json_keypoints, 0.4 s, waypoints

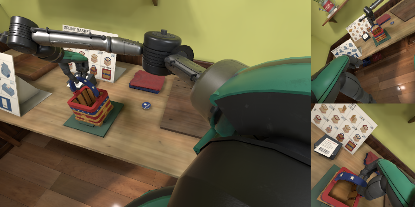R 600 -142 242, 0 0 -100, 51 -86 0, 15, tips 16 30 124, 24 60 126, 6 60 125, -10 43 56, -22 42 51. L 361 457 487, 0 1 -100, -66 75 1, 96, tips 15 12 123, 21 -106 124, 4 -106 125, -13 -107 122, -28 -104 102. Base. Head -44 45. Camera 85 -56 567, 47 -49 -73, -69 -72 4
{"right": {"points": [600.6, -142.7, 362.3, 591.3, -127.3, 242.3, 609.2, -157.6, 242.2], "thumb": [15.6, 29.8, 124.3], "index": [23.6, 60.1, 125.7], "middle": [6.4, 59.9, 125.4], "ring": [-10.0, 43.1, 55.8], "little": [-21.7, 41.6, 51.0]}, "left": {"points": [361.6, 455.9, 606.9, 323.2, 500.9, 487.5, 399.5, 413.5, 486.4], "thumb": [15.0, 12.0, 123.1], "index": [21.1, -105.7, 124.2], "middle": [4.0, -106.2, 125.3], "ring": [-12.5, -106.9, 121.5], "little": [-28.1, -104.4, 102.2]}, "base": [0.0, 0.0, 0.000], "head": [-0.765, 0.778]}

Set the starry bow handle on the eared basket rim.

{"right": {"points": [600.0, -145.6, 361.9, 594.3, -135.1, 242.1, 605.2, -153.4, 241.8], "thumb": [16.3, 44.7, 120.2], "index": [22.8, 52.1, 123.5], "middle": [6.3, 52.4, 122.3], "ring": [-10.2, 43.5, 55.5], "little": [-21.0, 40.6, 51.7]}, "left": {"points": [360.9, 455.9, 607.3, 322.4, 500.4, 487.7, 399.2, 413.4, 486.9]}, "base": [0.0, 0.2, 0.001]}
